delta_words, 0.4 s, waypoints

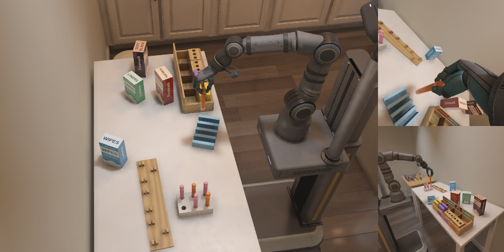R 62 1068 1089, 0 100 0, -99 0 -16, 9, tips 13 26 104, 19 47 105, 4 48 105. Base. Camera 1373, 0 76 65, 100 -1 0

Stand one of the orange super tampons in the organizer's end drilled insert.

R right 34 away 163 tipaway 1 close 9t501510498i499494498m500496498 B500500500
